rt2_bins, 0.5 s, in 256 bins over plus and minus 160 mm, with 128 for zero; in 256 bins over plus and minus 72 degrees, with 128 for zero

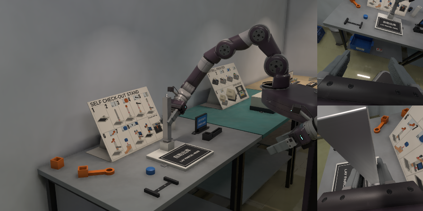R 548 -335 161, 69 44 -57, 54 -84 0, 34. L 334 209 221, 48 -65 -59, -79 -61 2, 94. Base. Camera 1049 1121 676, -29 -92 -27, -95 31 -1

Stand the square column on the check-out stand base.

0 127 128 122 128 128 128 190 128 128 128 128 128 128 0 128 128 128
